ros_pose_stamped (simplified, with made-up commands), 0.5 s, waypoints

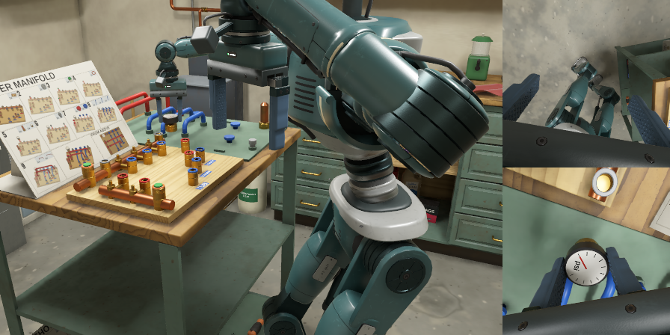R 418 -549 952, 0 1 -100, 100 2 0, 49. L 270 309 1186, 0 1 -100, 58 -82 0, 110. Base. Camera 340 953 1399, -11 -92 -39, -99 12 0
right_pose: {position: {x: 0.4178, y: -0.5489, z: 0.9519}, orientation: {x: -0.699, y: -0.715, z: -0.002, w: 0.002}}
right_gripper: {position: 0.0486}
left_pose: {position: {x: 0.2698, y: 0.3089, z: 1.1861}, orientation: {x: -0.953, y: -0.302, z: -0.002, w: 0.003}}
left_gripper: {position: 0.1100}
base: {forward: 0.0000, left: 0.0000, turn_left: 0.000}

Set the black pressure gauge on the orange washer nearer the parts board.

right_pose: {position: {x: 0.4646, y: -0.4701, z: 1.0201}, orientation: {x: -0.576, y: -0.818, z: -0.003, w: 0.001}}
right_gripper: {position: 0.0438}
left_pose: {position: {x: 0.2699, y: 0.3092, z: 1.1862}, orientation: {x: -0.953, y: -0.302, z: -0.002, w: 0.002}}
base: {forward: 0.0000, left: 0.0002, turn_left: 0.000}
